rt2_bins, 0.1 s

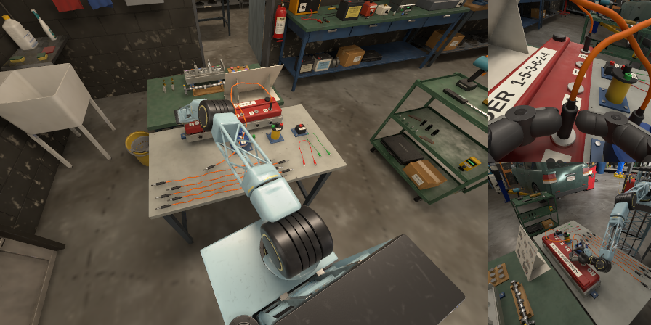R 923 -168 178, -5 -97 -23, -99 1 15, 13, tips 0 -20 157, 30 115 165, 0 16 159, -30 115 165. Base. Camera 6 170 974, 53 -27 -81, -45 -89 0

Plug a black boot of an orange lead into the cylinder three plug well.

0 128 136 139 128 128 128 215 128 128 128 128 130 127 128 128 128 128 128 128 128 128 128
